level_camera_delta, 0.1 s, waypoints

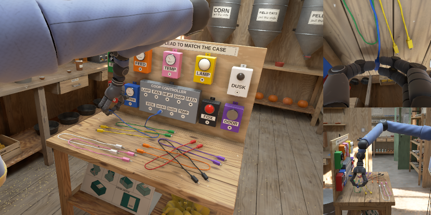R -240 473 1072, -24 95 18, -60 0 -80, 6, tips 0 -15 159, 15 14 158, -15 13 160. Base. Camera 542, 3 37 93, 100 -8 0

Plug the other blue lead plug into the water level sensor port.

R514488493499546501494t500517488i500488493m500483491 B500500500
